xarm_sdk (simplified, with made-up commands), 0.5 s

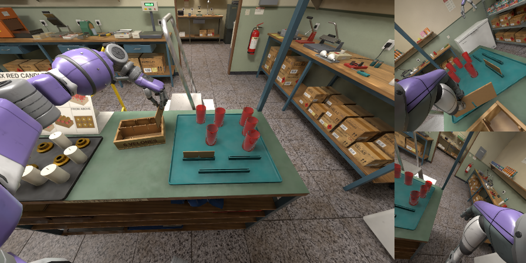R 400 -347 307, 0 0 -100, 100 0 0, 96, tips 15 -12 123, 21 106 124, 4 106 125, -13 107 122. L 548 340 169, 3 -8 -100, -33 94 -8, 0, tips 15 -40 124, 23 -52 125, 7 -53 125, -10 -43 56. Base. Camera 139 26 508, 66 23 -72, 32 -95 0
right.set_servo_cartesian([399.8, -346.9, 306.7, -179.8, 0.0, 90.2])
right.set_gripper_position(850)
right.move_thumb(15.0, -12.0, 123.1)
right.move_index(21.1, 105.6, 124.2)
right.move_middle(4.0, 106.3, 125.3)
right.move_ring(-12.5, 106.7, 121.6)
left.set_servo_cartesian([547.6, 340.0, 168.7, -175.2, 0.3, -160.5])
left.set_gripper_position(0)
left.move_thumb(14.7, -39.8, 123.7)
left.move_index(23.2, -51.8, 125.4)
left.move_middle(7.3, -52.7, 124.5)
left.move_ring(-10.1, -43.1, 56.1)
base.move(0.0, 0.0, 0.0)

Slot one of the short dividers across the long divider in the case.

left.set_servo_cartesian([548.1, 339.8, 168.0, -175.0, -0.1, -160.5])
left.move_thumb(16.7, -60.7, 114.7)
left.move_index(21.1, -40.7, 121.0)
left.move_middle(5.9, -44.5, 120.3)
left.move_ring(-10.0, -43.1, 56.1)
base.move(7.9, 36.7, 7.6)
